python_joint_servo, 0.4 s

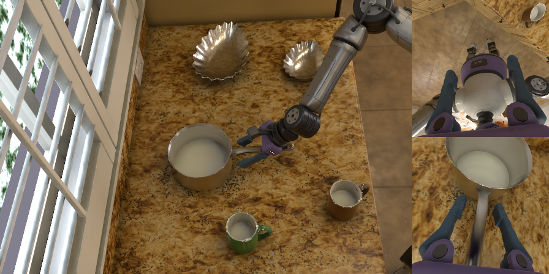R joints 26 99 -54 106 -145 46 89, 434 -668 69, 51 -51 -69, -70 -71 1, 55. L joints 150 2 -98 78 -30 99 -104, 304 -49 472, 0 0 -100, 0 -100 0, 100. Torso joints 308. Camera 895 -136 1236, -30 -46 -83, -73 67 -11
right.servo_j([0.455, 1.721, -0.941, 1.841, -2.531, 0.797, 1.553])
right.gripper.move(0.055)
left.servo_j([2.617, 0.039, -1.709, 1.356, -0.530, 1.722, -1.817])
left.gripper.move(0.100)
torso.move(0.308)

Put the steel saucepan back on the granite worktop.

right.servo_j([0.473, 1.804, -0.927, 1.931, -2.477, 0.824, 1.553])
right.gripper.move(0.071)
left.servo_j([2.618, 0.041, -1.708, 1.357, -0.530, 1.722, -1.816])
